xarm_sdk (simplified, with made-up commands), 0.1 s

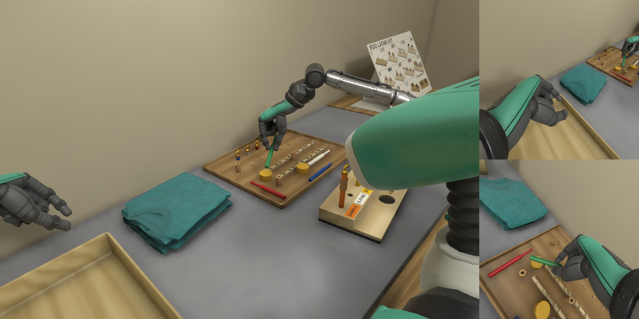R 652 -198 97, -5 11 -99, 90 44 0, 0, tips 16 36 125, 16 57 126, 7 44 67, -10 42 60, -21 41 55. L 615 343 191, -19 -54 -82, -94 35 -1, 11, tips 15 -28 125, 15 -65 125, 6 -44 74, -10 -40 66, -22 -39 60. Base. Camera 121 386 489, 66 -57 -48, -68 -73 -7
right.set_servo_cartesian([652.4, -198.2, 97.0, 179.8, -7.1, 116.1])
right.set_gripper_position(0)
right.move_thumb(15.7, 35.7, 125.1)
right.move_index(15.8, 57.2, 125.8)
right.move_middle(6.6, 44.1, 66.9)
right.move_ring(-10.2, 41.7, 60.0)
right.move_little(-21.2, 40.8, 54.5)
left.set_servo_cartesian([614.8, 342.9, 191.4, -179.5, -35.0, -110.6])
left.set_gripper_position(98)
left.move_thumb(15.4, -28.2, 124.7)
left.move_index(15.1, -65.0, 125.1)
left.move_middle(6.3, -43.6, 74.2)
left.move_ring(-9.9, -40.2, 65.8)
left.move_little(-21.6, -39.1, 59.7)
base.move(0.0, 0.0, 0.0)

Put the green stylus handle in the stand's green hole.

right.set_servo_cartesian([630.8, -212.3, 101.4, 180.0, -0.8, 123.1])
right.move_thumb(16.7, 43.7, 123.1)
right.move_index(16.8, 50.2, 123.8)
right.move_middle(5.6, 44.1, 66.9)
right.move_ring(-10.3, 41.7, 59.9)
right.move_little(-20.7, 40.8, 54.7)
left.set_servo_cartesian([615.1, 342.8, 191.0, -179.5, -35.0, -110.6])
left.set_gripper_position(97)
left.move_thumb(15.5, -28.0, 124.9)
left.move_index(15.4, -65.2, 125.8)
left.move_middle(6.2, -43.5, 74.2)
left.move_ring(-10.0, -40.2, 65.9)
left.move_little(-21.4, -39.1, 59.8)
base.move(0.0, -0.2, 0.0)
